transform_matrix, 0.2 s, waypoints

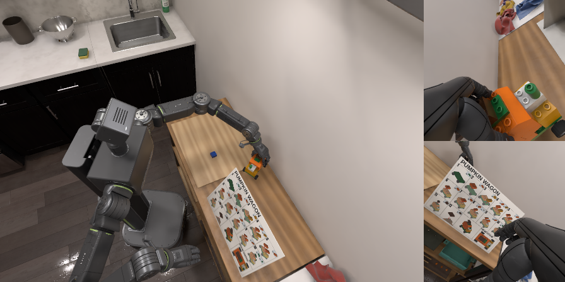R 360 -339 1152, 0 0 -100, 91 42 0, 81, tips 13 -10 103, 18 89 104, 3 90 105, -11 90 102, -24 88 86. L 669 195 971, -1 1 -100, -84 54 1, 60, tips 13 -5 105, 17 -79 107, 3 -75 105, -10 -75 102, -22 -76 91. Base. Camera 456 -440 2068, -4 55 -83, 99 11 2
right matrix: -0.422 0.907 -0.001 0.360 0.907 0.422 0.003 -0.339 0.003 0.000 -1.000 1.152; gripper: 0.081; thumb: 0.013 -0.010 0.103; index: 0.018 0.089 0.104; middle: 0.003 0.090 0.105; ring: -0.011 0.090 0.102; little: -0.024 0.088 0.086
left matrix: -0.543 -0.840 -0.011 0.669 -0.840 0.542 0.009 0.195 -0.001 0.014 -1.000 0.971; gripper: 0.060; thumb: 0.013 -0.005 0.105; index: 0.017 -0.079 0.107; middle: 0.003 -0.075 0.105; ring: -0.010 -0.075 0.102; little: -0.022 -0.076 0.091
base: 0.000 0.000 0.000

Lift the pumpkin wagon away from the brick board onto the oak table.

right matrix: -0.422 0.906 -0.001 0.360 0.906 0.422 0.003 -0.338 0.004 0.001 -1.000 1.152
left matrix: -0.711 -0.703 -0.005 0.704 -0.703 0.711 0.012 0.153 -0.005 0.012 -1.000 0.941; gripper: 0.044; thumb: 0.014 -0.041 0.097; index: 0.017 -0.067 0.109; middle: 0.004 -0.063 0.103; ring: -0.010 -0.072 0.102; little: -0.022 -0.073 0.092
